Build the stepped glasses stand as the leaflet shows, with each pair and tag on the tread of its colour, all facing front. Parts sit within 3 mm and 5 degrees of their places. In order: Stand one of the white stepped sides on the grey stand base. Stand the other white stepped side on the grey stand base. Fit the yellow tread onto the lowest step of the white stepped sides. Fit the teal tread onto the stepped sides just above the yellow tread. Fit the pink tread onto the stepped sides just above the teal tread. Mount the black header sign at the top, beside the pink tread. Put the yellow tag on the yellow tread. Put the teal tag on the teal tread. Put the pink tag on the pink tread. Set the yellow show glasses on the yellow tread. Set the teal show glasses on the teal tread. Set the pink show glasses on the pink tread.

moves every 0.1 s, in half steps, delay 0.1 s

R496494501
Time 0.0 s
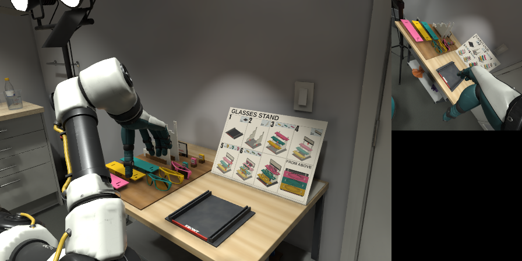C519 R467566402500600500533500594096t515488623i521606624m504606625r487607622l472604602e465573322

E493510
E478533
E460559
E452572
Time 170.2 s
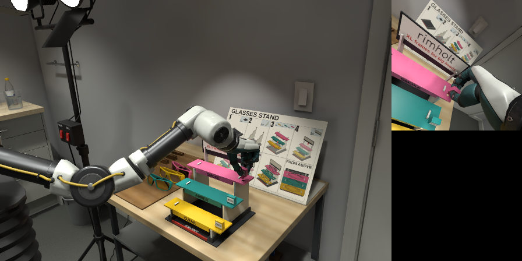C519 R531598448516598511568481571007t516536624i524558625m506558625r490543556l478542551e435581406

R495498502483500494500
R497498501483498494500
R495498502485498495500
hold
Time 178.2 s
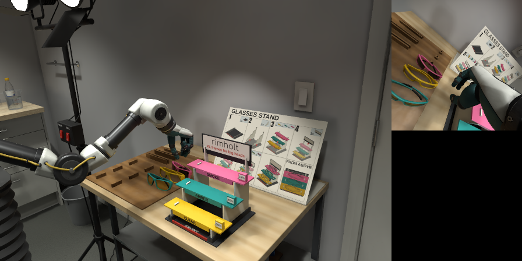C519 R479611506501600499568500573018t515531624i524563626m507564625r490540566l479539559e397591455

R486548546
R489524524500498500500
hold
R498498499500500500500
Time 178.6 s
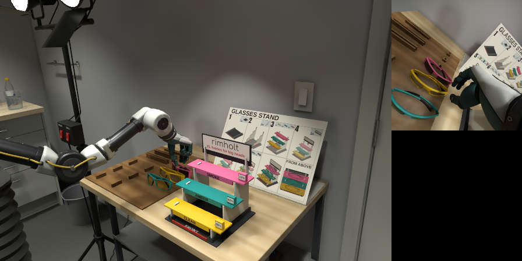C519 R478618513500600499567501575018t515531624i524563626m507564625r490540566l479539559e395592460

R498496499
hold
hold
R480502510
R463510521
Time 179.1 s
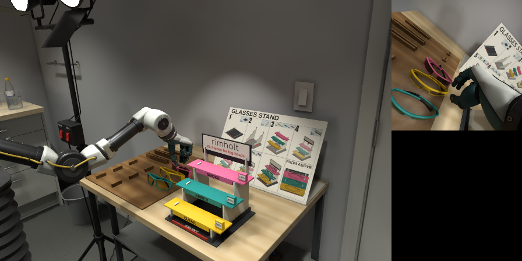C519 R478618513499600500567501575018t515531624i524563626m507564625r490540566l479539559e395592460

R445520533
R439524540m500499500
R447534534
R464542523t500505500i500494500m500495500
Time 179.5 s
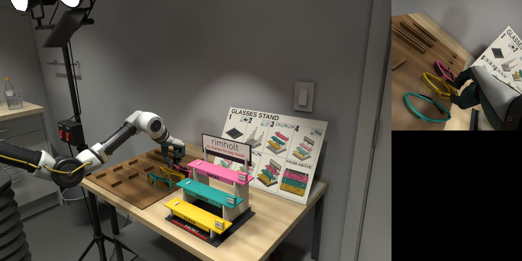C519 R468623520499600500567501575018t515531624i524563626m507563625r490540566l479539559e387600462

R481546510
R490542503i500493499m500495500
R496526499t500504500i500493499m500495500
Rt500504500i500494500m500495500
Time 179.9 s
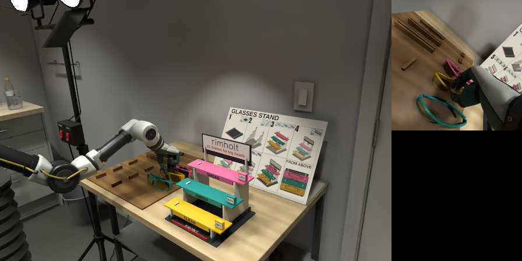C519 R464632522499600499567501575006t515536624i524556625m507558625r490540566l479539559e384603462

Rt500499500i499500500m500495500
Rt500502499i499498499m500499499
Rt500507498i499496499m499499499r500500499l500500499
Rt501510498i499496499m499499499r500500497l500500497
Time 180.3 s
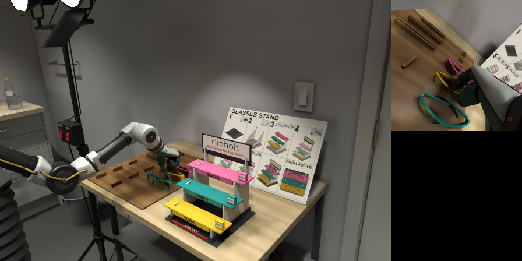C519 R464633522499600499567501575004t515535625i524554626m507554625r490540566l479539559e384603462

Rt501509498m500497499l501500497
Ri499495498r500500497
R498496499r500500497l501501498
Rl500500498
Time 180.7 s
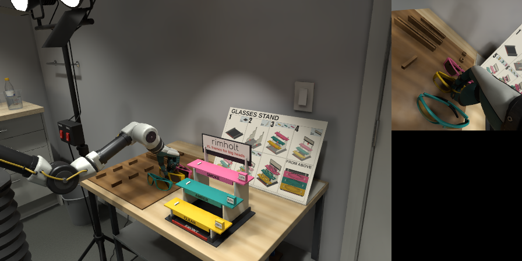C519 R464633522499600500567501575002t515537625i523554626m507555625r490540563l479539556e384603462

Rr500500497l500500498
hold
hold
R498496499i499496498r499501499l500501499
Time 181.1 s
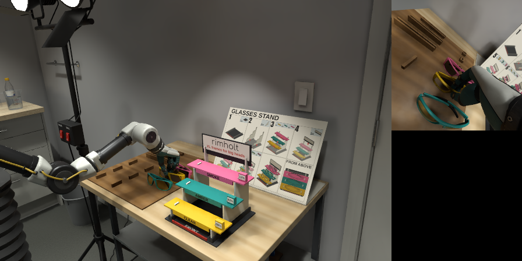C519 R465633522499600500567501575002t515537625i524554626m507555625r491540559l479539554e384603462

hold
hold
Rr500501499l500501499
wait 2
R498474499
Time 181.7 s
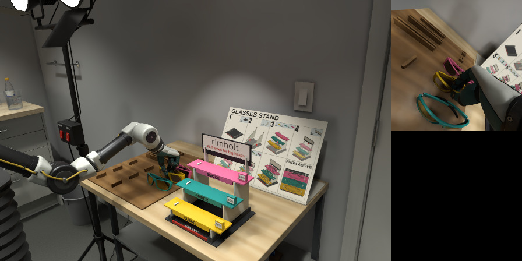C519 R465633522499600499567501575002t515537625i524554625m507555625r490541558l478541552e384603462

R498452493502502501500
R496426475503506503500
R494418453504508506500
R493412431504510506500
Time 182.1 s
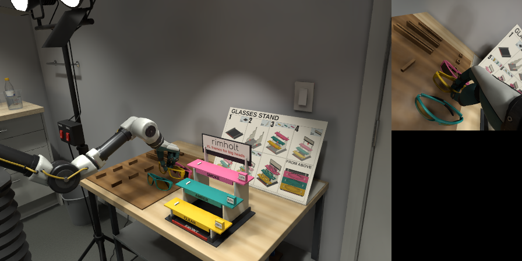C519 R464623519498600501569501573002t515537625i524554625m507555626r490541558l478541552e387602459

R489414413504510508500
R489424402500506506500
R490436392496502505500
R497454386490498505500
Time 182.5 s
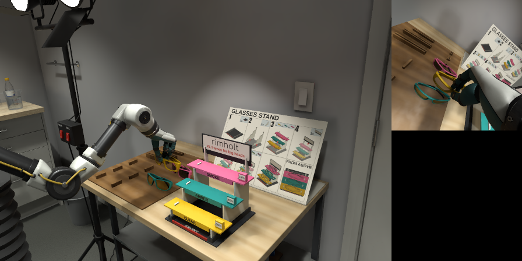C519 R463608504495600503572502569002t515537625i524554625m507555626r490541558l478541552e392602448

R507468381487494506500
R524486381485490505500
R540498385488490504500
R551508393493492502500t500507497i500497499m499496498r500501499
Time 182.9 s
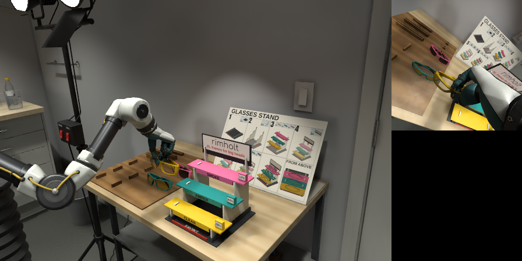C519 R466602477492599494569510572002t515537625i524554625m507555626r490541558l478541552e401594420

R563514397497494501500
R567522403501498498500
R569528404503502497500
R566536411505504493500
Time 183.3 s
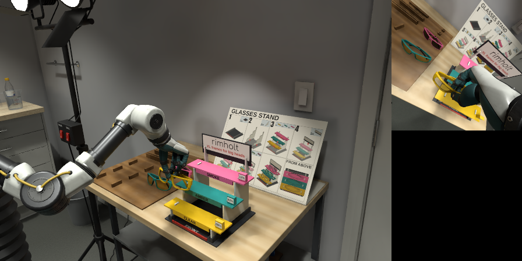C519 R478606456491599492567512574003t515537624i524554625m506554625r490542557l478541552e402585406

R558540421505504491500
R539542444503504492500
R520538467
R505524487501502498500
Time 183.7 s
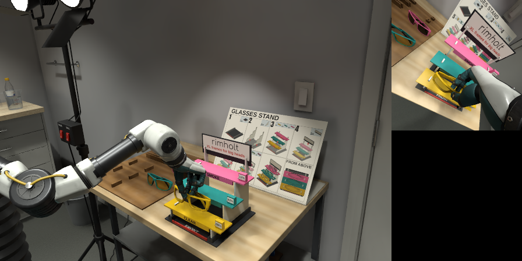C519 R489615442495600495569507572003t515537624i524554625m506554625r490542557l478541552e402583401

hold
hold
R496494499499500497500
R498496499
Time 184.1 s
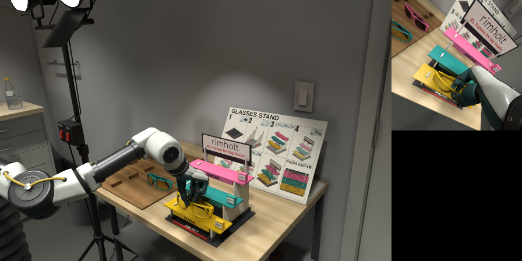C519 R490618441495600496569506572003t515537624i524554625m506554625r490542557l478541552e402583401

hold
hold
hold
hold
hold
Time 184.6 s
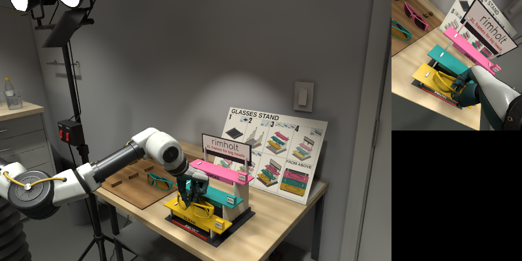C519 R490618441496600495569506572003t515537624i524554625m506554625r490542557l478541552e402583401

R494494500
hold
hold
hold
R501508504503500499500
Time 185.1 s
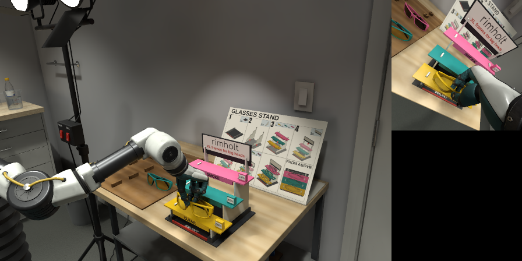C519 R490618441496600495569506572003t515537624i524554625m506554625r490542557l478541552e401583400

R503518510
R505518510
R505510510501500498500
R502504507
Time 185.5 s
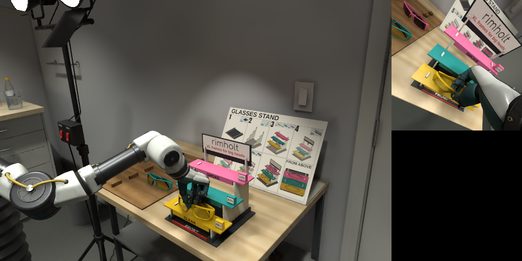C519 R491621443496600496569505572003t515537624i524554625m506554625r490542557l478541552e402585404

hold
hold
hold
hold
